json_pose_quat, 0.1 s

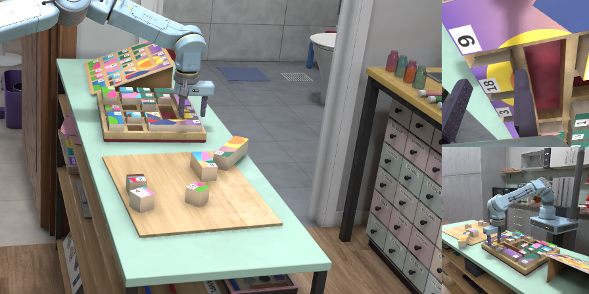R 695 256 58, 1 0 -100, -98 -18 -1, 48. Base. Camera 678 -1659 763, 6 92 -39, 99 -3 10
{"arm": {"position": [0.695, 0.256, 0.058], "rotation": [0.002, -0.768, 0.641, -0.003], "gripper": 0.048}, "base": [0.000, 0.000, 0.000]}

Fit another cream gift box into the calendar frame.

{"arm": {"position": [0.699, 0.244, 0.085], "rotation": [0.007, -0.756, 0.655, 0.005], "gripper": 0.049}}
